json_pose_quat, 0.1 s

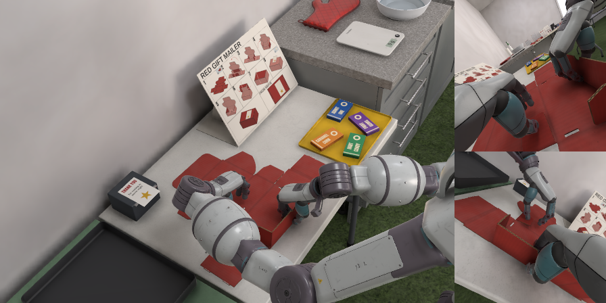R 551 27 23, 1 1 -100, 100 -2 1, 0, tips 21 50 150, 29 68 153, 7 67 152. L 728 70 41, -1 -27 -96, 2 96 -27, 35, tips 22 -31 153, 30 -86 155, 5 -87 155. Base. Camera 22 942 1338, 46 -55 -69, -81 -58 -8
{"right": {"position": [0.551, 0.027, 0.023], "rotation": [0.001, 0.715, 0.699, 0.007], "gripper": 0.000, "thumb": [0.021, 0.050, 0.150], "index": [0.029, 0.068, 0.153], "middle": [0.007, 0.067, 0.152]}, "left": {"position": [0.728, 0.070, 0.041], "rotation": [0.003, -0.009, -0.991, 0.135], "gripper": 0.035, "thumb": [0.022, -0.031, 0.153], "index": [0.030, -0.086, 0.155], "middle": [0.005, -0.087, 0.155]}, "base": [0.000, 0.000, 0.000]}

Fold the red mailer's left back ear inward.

{"right": {"position": [0.550, 0.027, 0.014], "rotation": [-0.001, 0.715, 0.699, 0.001], "thumb": [0.026, 0.077, 0.138], "index": [0.029, 0.048, 0.144], "middle": [0.007, 0.059, 0.148]}, "left": {"position": [0.730, 0.067, 0.033], "rotation": [0.003, -0.005, -0.993, 0.121], "gripper": 0.034, "thumb": [0.021, -0.032, 0.153]}}
